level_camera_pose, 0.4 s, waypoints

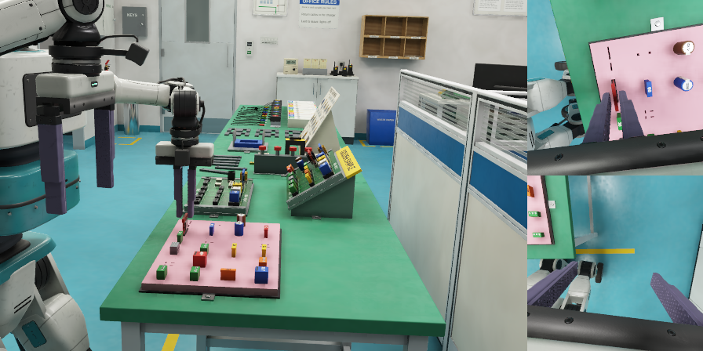R -250 219 774, 0 100 0, -19 0 -98, 128. L -175 410 1291, 0 100 0, 100 0 -4, 15. Base. Camera 1280, 1 24 97, 100 -3 0
R438555443500600500481500402128 L456602573500600500600500496015 B500500500

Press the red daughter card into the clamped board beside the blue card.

L456604573500600500600500496000
